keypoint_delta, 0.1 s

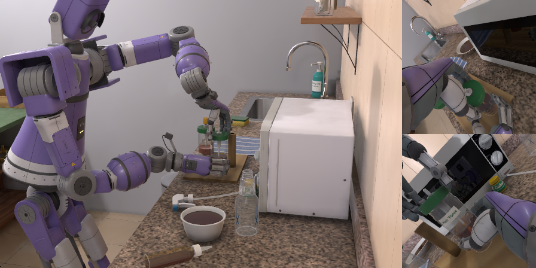R 60 587 1628, 74 21 64, 65 -1 -76, 47, tips 16 12 124, 21 74 125, 4 75 125, -13 77 122. L 55 488 1626, 0 100 0, -67 0 -74, 71, tips 15 -3 125, 21 -90 126, 4 -89 125, -12 -90 122. Base. Camera 646, 0 29 96, 100 1 0

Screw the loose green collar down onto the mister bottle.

R500500500509499488490499511t501529495i499485497m500491498r500497500 L500500500506500506495500493t500495500i500503500m500505500r500504500 B500500500
